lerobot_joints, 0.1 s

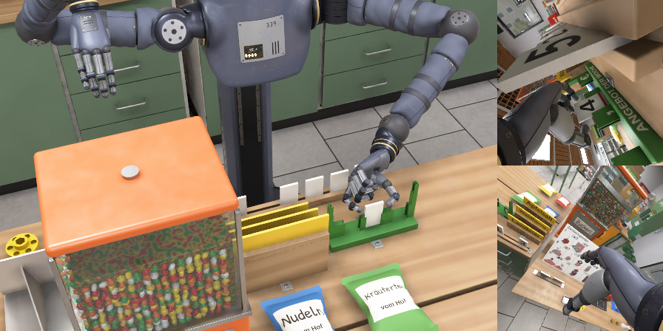R joints 23 100 29 113 105 -99 28, 356 -407 1268, 0 0 -100, 100 0 0, 96, tips 15 -12 123, 21 106 124, 4 106 125, -13 107 122, -28 104 102. L joints 93 47 -120 106 -46 -23 53, 639 105 981, 97 -8 -24, 9 100 2, 36, tips 15 -12 112, 15 -82 113, 6 -43 74, -10 -41 63, -21 -38 58. Torso joints 685. Base. Camera 1567 -397 2041, -73 17 -67, 27 96 -4
{"right_j1.pos": 22.8, "right_j2.pos": 99.8, "right_j3.pos": 28.6, "right_j4.pos": 113.4, "right_j5.pos": 104.5, "right_j6.pos": -99.0, "right_j7.pos": 28.2, "right_grip.pos": 100, "right_thumb_x.pos": 14.9, "right_thumb_y.pos": -12.0, "right_thumb_z.pos": 123.1, "right_index_x.pos": 21.1, "right_index_y.pos": 105.7, "right_index_z.pos": 124.2, "right_middle_x.pos": 3.9, "right_middle_y.pos": 106.3, "right_middle_z.pos": 125.3, "right_ring_x.pos": -12.5, "right_ring_y.pos": 106.7, "right_ring_z.pos": 121.6, "right_little_x.pos": -28.2, "right_little_y.pos": 104.4, "right_little_z.pos": 102.2, "left_j1.pos": 92.8, "left_j2.pos": 46.7, "left_j3.pos": -119.7, "left_j4.pos": 105.9, "left_j5.pos": -46.1, "left_j6.pos": -22.6, "left_j7.pos": 53.4, "left_grip.pos": 37, "left_thumb_x.pos": 15.2, "left_thumb_y.pos": -11.8, "left_thumb_z.pos": 111.8, "left_index_x.pos": 15.1, "left_index_y.pos": -82.0, "left_index_z.pos": 112.8, "left_middle_x.pos": 5.9, "left_middle_y.pos": -43.5, "left_middle_z.pos": 73.8, "left_ring_x.pos": -10.2, "left_ring_y.pos": -41.0, "left_ring_z.pos": 63.1, "left_little_x.pos": -21.2, "left_little_y.pos": -38.0, "left_little_z.pos": 57.7, "t1.pos": 685.0, "forward.pos": 0.0, "left.pos": 0.0, "turn_left.pos": 0.0}

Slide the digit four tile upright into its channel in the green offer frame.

{"right_j1.pos": 22.8, "right_j2.pos": 99.7, "right_j3.pos": 28.6, "right_j4.pos": 113.4, "right_j5.pos": 104.5, "right_j6.pos": -99.1, "right_j7.pos": 28.2, "right_grip.pos": 100, "right_thumb_x.pos": 14.9, "right_thumb_y.pos": -12.0, "right_thumb_z.pos": 123.1, "right_index_x.pos": 21.1, "right_index_y.pos": 105.6, "right_index_z.pos": 124.3, "right_middle_x.pos": 3.9, "right_middle_y.pos": 106.3, "right_middle_z.pos": 125.3, "right_ring_x.pos": -12.6, "right_ring_y.pos": 106.7, "right_ring_z.pos": 121.6, "right_little_x.pos": -28.2, "right_little_y.pos": 104.3, "right_little_z.pos": 102.2, "left_j1.pos": 94.5, "left_j2.pos": 47.0, "left_j3.pos": -120.5, "left_j4.pos": 107.2, "left_j5.pos": -44.2, "left_j6.pos": -22.8, "left_j7.pos": 52.3, "left_grip.pos": 37, "left_thumb_x.pos": 15.2, "left_thumb_y.pos": -12.4, "left_thumb_z.pos": 111.0, "left_index_x.pos": 15.2, "left_index_y.pos": -81.9, "left_index_z.pos": 112.9, "left_middle_x.pos": 6.0, "left_middle_y.pos": -43.7, "left_middle_z.pos": 73.5, "left_ring_x.pos": -10.2, "left_ring_y.pos": -41.0, "left_ring_z.pos": 64.5, "left_little_x.pos": -21.0, "left_little_y.pos": -38.2, "left_little_z.pos": 58.4, "t1.pos": 685.1, "forward.pos": 0.1, "left.pos": 0.0, "turn_left.pos": 0.0}
